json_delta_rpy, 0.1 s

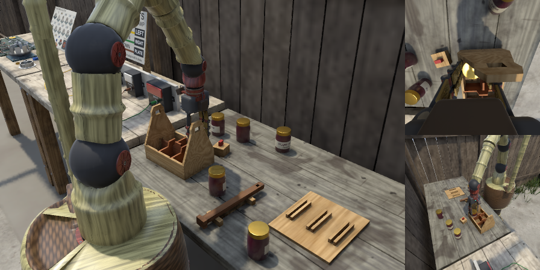R 393 392 110, 0 0 -100, -92 -40 0, 53. Camera 14 -703 767, 30 82 -49, 93 -37 -5

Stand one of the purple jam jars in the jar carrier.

{"arm": {"position": {"x": 0.3, "y": 0.3, "z": 0.0}, "rotation": {"roll": -0.1, "pitch": -0.1, "yaw": 0.0}, "grip": 0.51}}
